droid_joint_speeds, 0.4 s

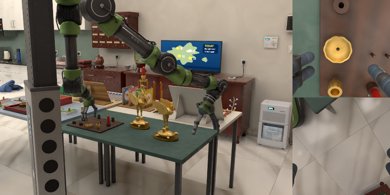R joints 4 46 29 -3 -115 -4, 629 -259 904, 0 0 -100, 100 0 0, 126, tips 0 -75 146, 12 74 147, -12 74 147. L joints 68 -5 88 33 -53 128, 280 573 805, 3 1 -100, 88 48 4, 78, tips 0 48 145, 12 -47 147, -12 -47 147. Torso joints 740. Base. Camera -312 -1371 1377, 46 86 -21, 88 -47 1

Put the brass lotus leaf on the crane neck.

[0.00, 0.00, 0.00, 0.00, 0.00, 0.00, 0.00, 0.000, 0.000, 0.000, 0.000, 0.000, 0.000, 0.000, 0.000, 0.000, 0.01, 0.05, -0.11, -0.02, 0.02, -0.02, 0.38, 0.000, 0.000, 0.000, 0.000, 0.000, 0.000, 0.000, 0.000, 0.000, 0.000, 0.000, 0.000, 0.000]
